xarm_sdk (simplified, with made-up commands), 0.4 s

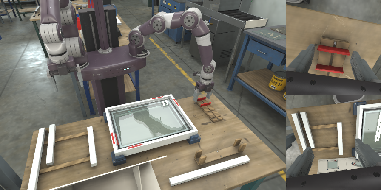R 333 -244 310, 0 0 -100, 0 100 0, 94. L 371 480 37, 1 1 -100, 9 100 1, 82. Base. Camera 1036 -189 741, -73 30 -61, 39 92 -1
right.set_servo_cartesian([332.9, -244.3, 310.3, -180.0, -0.1, -180.0])
right.set_gripper_position(850)
left.set_servo_cartesian([370.9, 480.4, 37.0, 179.6, 0.5, 174.9])
left.set_gripper_position(739)
base.move(0.0, 0.0, 0.0)

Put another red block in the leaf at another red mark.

right.set_servo_cartesian([332.9, -244.2, 310.3, -180.0, -0.1, -180.0])
left.set_servo_cartesian([371.4, 480.3, 36.6, 179.7, 0.4, 174.9])
left.set_gripper_position(532)
base.move(0.1, 0.0, 0.0)
